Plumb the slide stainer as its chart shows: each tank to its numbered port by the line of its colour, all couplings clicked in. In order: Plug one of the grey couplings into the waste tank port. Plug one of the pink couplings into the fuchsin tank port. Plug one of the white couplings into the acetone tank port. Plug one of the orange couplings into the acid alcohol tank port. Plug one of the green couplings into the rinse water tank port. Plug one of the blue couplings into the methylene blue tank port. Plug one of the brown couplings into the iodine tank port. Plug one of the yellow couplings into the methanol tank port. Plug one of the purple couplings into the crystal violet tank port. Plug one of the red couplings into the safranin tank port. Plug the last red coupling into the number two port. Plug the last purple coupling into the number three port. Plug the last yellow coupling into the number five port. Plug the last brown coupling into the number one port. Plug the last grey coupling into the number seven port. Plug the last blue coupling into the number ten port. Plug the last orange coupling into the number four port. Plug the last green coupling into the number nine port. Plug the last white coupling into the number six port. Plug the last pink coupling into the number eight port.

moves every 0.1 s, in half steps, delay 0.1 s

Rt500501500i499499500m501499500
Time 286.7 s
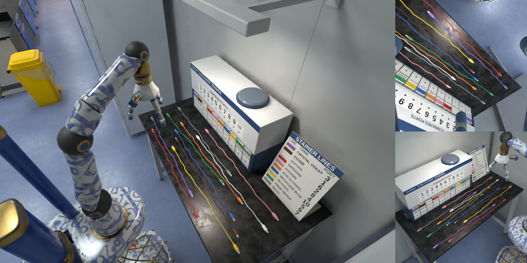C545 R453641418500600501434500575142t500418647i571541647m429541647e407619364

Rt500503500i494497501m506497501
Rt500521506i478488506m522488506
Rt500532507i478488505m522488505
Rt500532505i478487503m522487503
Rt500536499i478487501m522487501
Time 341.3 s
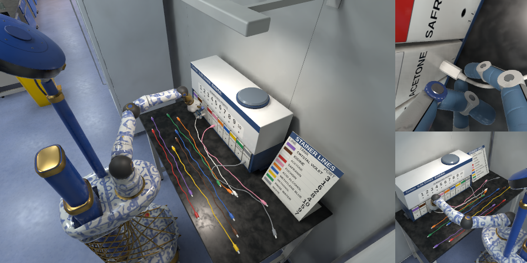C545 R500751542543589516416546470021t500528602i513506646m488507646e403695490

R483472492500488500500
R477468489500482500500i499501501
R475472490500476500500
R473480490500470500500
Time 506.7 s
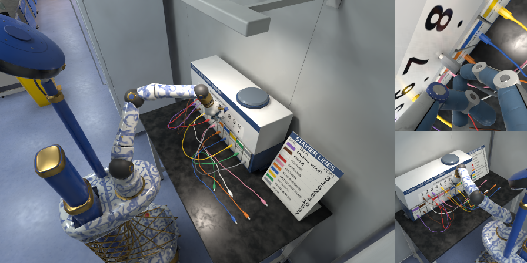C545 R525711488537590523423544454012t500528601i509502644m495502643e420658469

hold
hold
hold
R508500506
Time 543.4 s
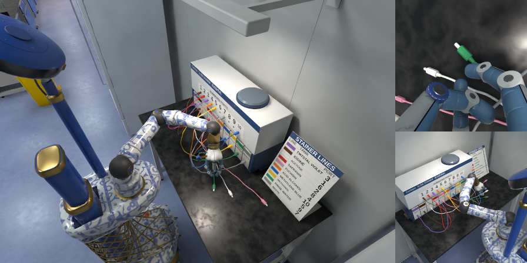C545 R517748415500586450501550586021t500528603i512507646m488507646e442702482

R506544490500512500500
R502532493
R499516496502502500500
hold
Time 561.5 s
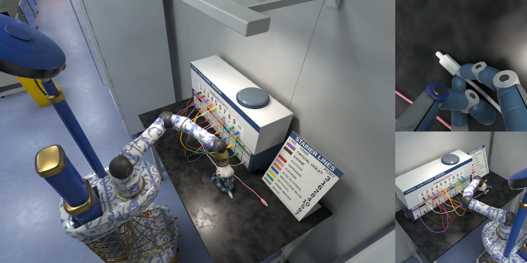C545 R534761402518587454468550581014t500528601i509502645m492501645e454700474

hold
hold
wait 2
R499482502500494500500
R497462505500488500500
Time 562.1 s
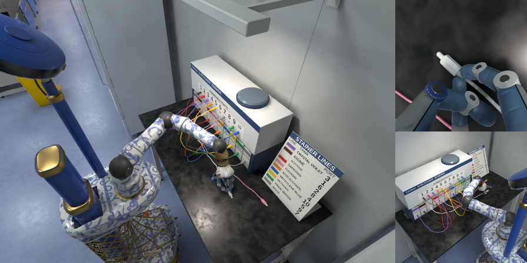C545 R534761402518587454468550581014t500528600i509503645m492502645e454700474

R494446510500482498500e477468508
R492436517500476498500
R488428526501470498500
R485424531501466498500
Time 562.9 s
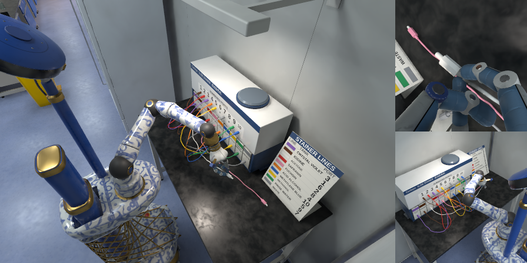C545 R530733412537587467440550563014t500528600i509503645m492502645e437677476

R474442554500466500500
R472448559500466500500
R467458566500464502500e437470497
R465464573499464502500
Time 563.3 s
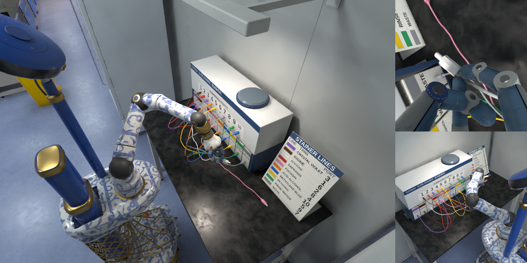C545 R525720424545586478425550544014t500528600i509503645m492502645e423667474

R464470577497464503500
R462474580496464501500
R463476584498466500500
R468478586499466502500
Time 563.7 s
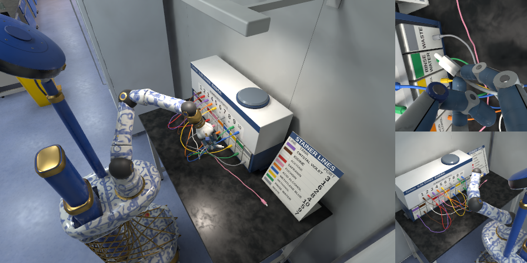C545 R517713442549586489416550520014t500528600i509503645m492502645e408662474

R474480585499464502500
R478482584500464500500
R480482585500464500500
R485484586500464500500
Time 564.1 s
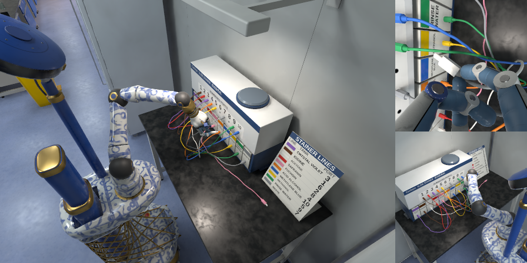C545 R510709461550587501413550496014t500528600i509503645m492502645e398660472

R492488589502464501500
R497492587502464501500
R508500580502466500500
R518508572502470500500
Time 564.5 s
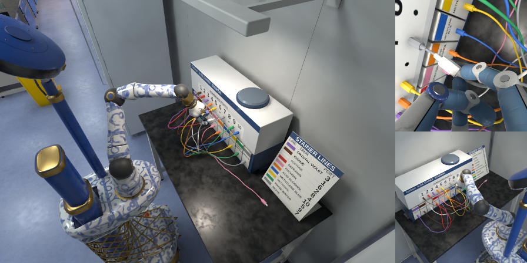C545 R508706481547587514417549473014t500528600i509503645m492502645e397657469

R526516555502476500500
R529520542502482500500
R528520528502488500500
R523518517502492500500
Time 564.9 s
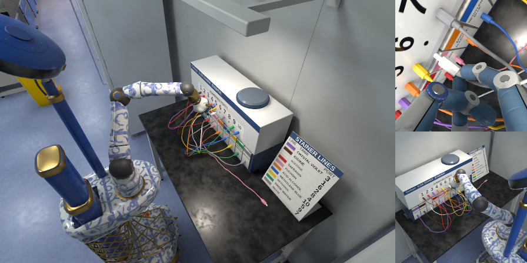C545 R512710494543587523424549458014t500528600i509503645m492502645e404657469

R514510507
R504502501502500500500
hold
hold
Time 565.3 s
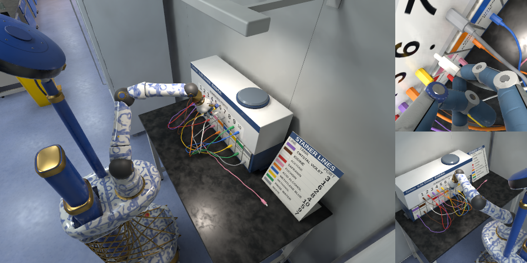C545 R516712497543587525425549455014t500528600i509503645m492502645e408657470

hold
R504500499499502502500
R506502500498504507500
R506502500496504507500
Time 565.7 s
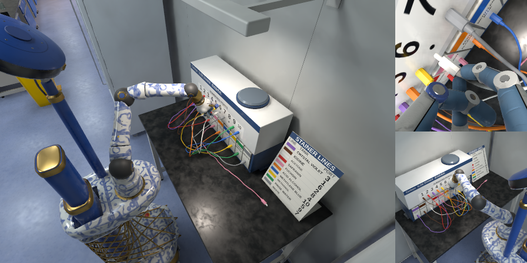C545 R516712497542587525425549456014t500528600i509503645m492502645e408658470

R506502500498502507500
R502500501499502504500
hold
hold
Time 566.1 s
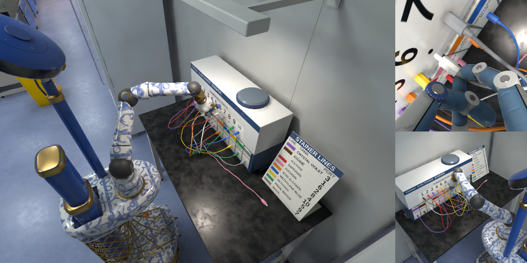C545 R517713497538590522422544457014t500528600i509503645m492502645e412659471

hold
hold
R502500501
R505500505
R507498504
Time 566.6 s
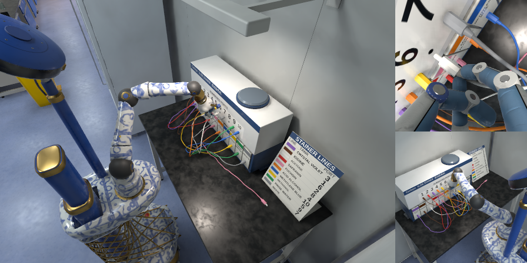C545 R517713497539590522422544457015t500528600i509503645m492503645e412659471

R507498502
R507500502
R507500504
R507496504
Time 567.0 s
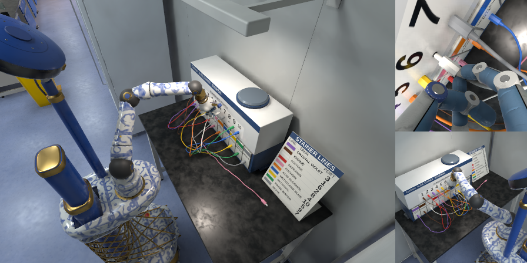C545 R519712498538590522421544457015t500528600i509503645m492503645e414660471

R507494504
R512494505
R514494507
hold
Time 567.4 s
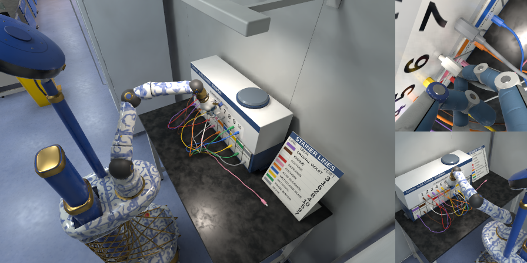C545 R520711499538590522421544457016t500528600i509506645m492505646e416660471

hold
hold
hold
R509500504
R514500507
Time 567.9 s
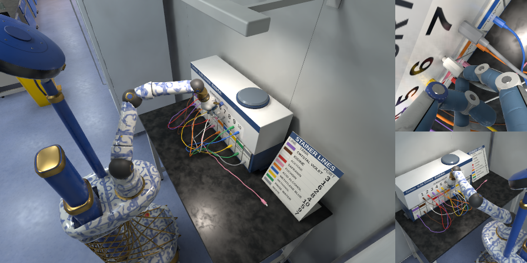C545 R521711499538590522421544457017t500528600i509507645m492506646e417661471

R518498508
R521496509
R521496511
R522496513
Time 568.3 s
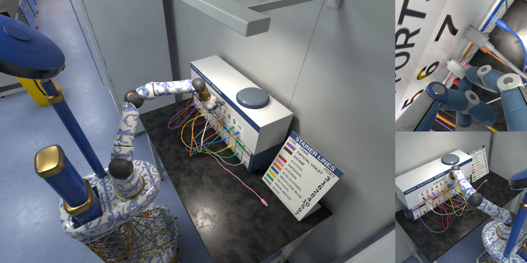C545 R523710500538590522421544457021t500528600i509511646m492512647e419662472

R519498512
R512498505
R502506500
R493510496t500500501
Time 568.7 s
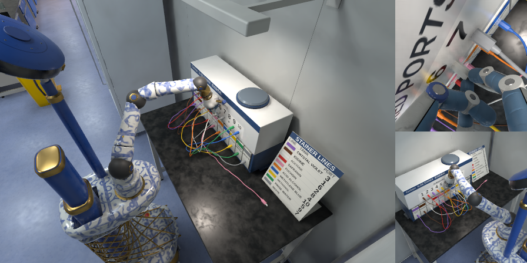C545 R524710501538590521421543456024t500528600i509514646m492514647e421662472

R490510494i488491493m513491493
R490510494
hold
hold
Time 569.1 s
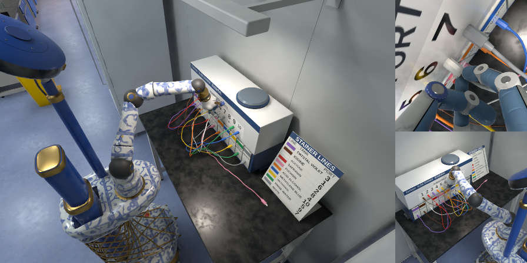C545 R522711500539590522421544457015t500528601i508505645m492505646e418661472

hold
hold
Rt500500499i506504500m494503500
Ri509505499m491505499
Ri509506499m492506499
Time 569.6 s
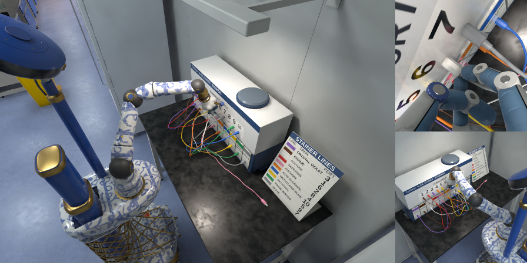C545 R522712500539590522422544457016t500528601i509504645m491504645e417661472

Rt500500501i505503500m495504500
Ri499500502m501500502
Rt500500502i496498503m503498502
Ri495498502m504498501
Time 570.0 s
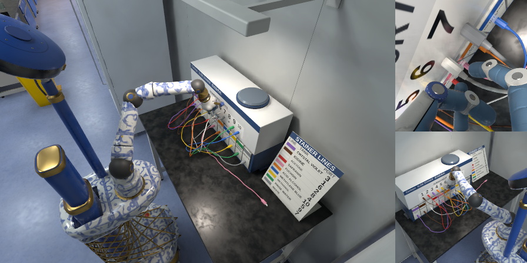C545 R522712500539590522421544457027t500528601i516509645m485509646e417661472

hold
Ri498499500m502499500
hold
hold
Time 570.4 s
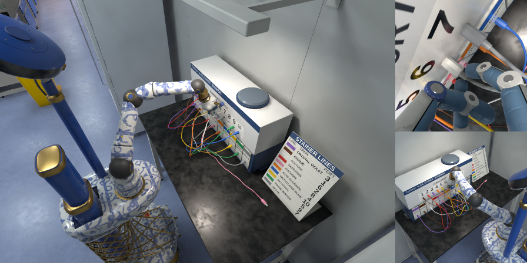C545 R522712500539590522421544457021t500528603i512507647m488507646e417661472

R494484491500504500500
R487468481500508500500
R486460462500514500500e480490495
R492462444500520498500
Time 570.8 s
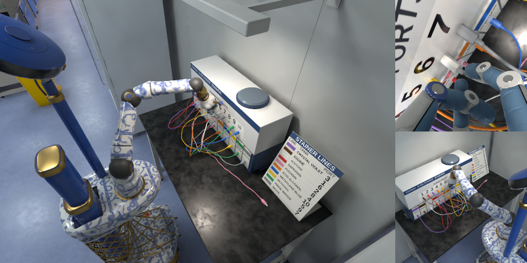C545 R520707497540590521420545460021t500528603i512507647m488507646e415660471

R501472421500524498500
R509484405498528499500
R518496399498528500500
R524506399498528500500t500500499
